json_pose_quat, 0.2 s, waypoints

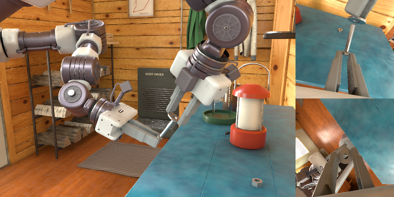R 503 -268 887, -14 52 -85, 25 -81 -53, 28. L 479 -247 827, 68 -63 -38, -68 -73 -1, 13. Camera 220 -740 1052, 41 89 -22, 91 -42 -1
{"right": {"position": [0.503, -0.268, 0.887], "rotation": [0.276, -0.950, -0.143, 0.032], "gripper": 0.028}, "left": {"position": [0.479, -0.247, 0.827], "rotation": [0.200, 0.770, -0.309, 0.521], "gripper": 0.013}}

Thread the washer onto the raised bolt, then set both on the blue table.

{"right": {"position": [0.504, -0.267, 0.884], "gripper": 0.020}, "left": {"gripper": 0.000}}
